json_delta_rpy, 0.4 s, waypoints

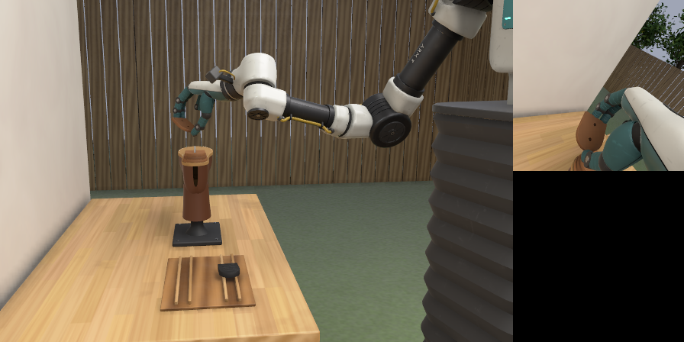R 498 -534 298, 36 -38 -85, 39 -77 51, 47, tips 15 15 124, 24 77 126, 6 77 125, -10 42 56, -22 42 51. Base. Camera 731 650 420, -31 -93 -20, -95 32 0

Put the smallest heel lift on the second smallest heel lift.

{"arm": {"position": {"x": -19.4, "y": -32.5, "z": -17.9}, "rotation": {"roll": 16.0, "pitch": 9.7, "yaw": -26.9}, "grip": 0.34, "thumb": {"thumb_x": 0.7, "thumb_y": 14.1, "thumb_z": -1.8}, "index": {"index_x": -0.7, "index_y": -7.9, "index_z": -1.0}, "middle": {"middle_x": -0.3, "middle_y": -6.8, "middle_z": -1.1}, "ring": {"ring_x": -0.1, "ring_y": 0.2, "ring_z": -0.1}, "little": {"little_x": 0.3, "little_y": 0.0, "little_z": -0.1}}, "base": {"forward": 0.2, "left": -0.4, "turn_left": 0.0}}
